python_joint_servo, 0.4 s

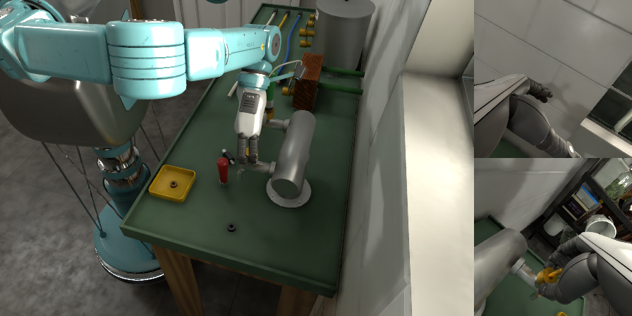R joints 110 32 -117 99 92 -105 168, 457 -263 197, 0 0 -100, -26 -97 0, 21, tips 14 28 124, 24 64 125, 6 64 125. L joints 77 7 -28 123 30 -102 108, 486 -3 551, 36 -86 -35, -92 -38 -1, 96, tips 15 12 123, 21 -106 124, 4 -106 125. Torso joints 334. Base. Camera 453 -746 704, -4 68 -74, 100 4 -2
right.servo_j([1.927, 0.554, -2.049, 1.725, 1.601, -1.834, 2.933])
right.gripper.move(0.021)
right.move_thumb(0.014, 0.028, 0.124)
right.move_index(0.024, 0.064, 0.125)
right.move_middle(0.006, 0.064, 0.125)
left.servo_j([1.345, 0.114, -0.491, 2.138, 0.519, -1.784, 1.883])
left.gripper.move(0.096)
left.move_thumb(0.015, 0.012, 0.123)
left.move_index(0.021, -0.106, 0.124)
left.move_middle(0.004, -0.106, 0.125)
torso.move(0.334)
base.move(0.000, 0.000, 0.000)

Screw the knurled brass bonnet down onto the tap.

right.servo_j([1.950, 0.591, -2.064, 1.841, 1.479, -1.792, 2.782])
right.gripper.move(0.024)
right.move_thumb(0.014, 0.026, 0.124)
right.move_index(0.024, 0.065, 0.125)
right.move_middle(0.006, 0.066, 0.125)
